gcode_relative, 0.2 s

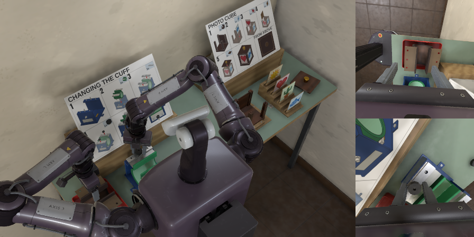R 488 -77 143, 0 0 -100, -70 -72 0, 36. L 378 198 261, 0 0 -100, 100 5 0, 80. Base. Camera -400 411 1572, 50 -39 -77, -59 -80 2

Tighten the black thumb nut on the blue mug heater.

T1 G91 G1 X0.1 Y0.4 Z0.0 A0.0 B0.0 C7.2 S21.8
T2 G91 G1 X-0.1 Y0.4 Z0.0
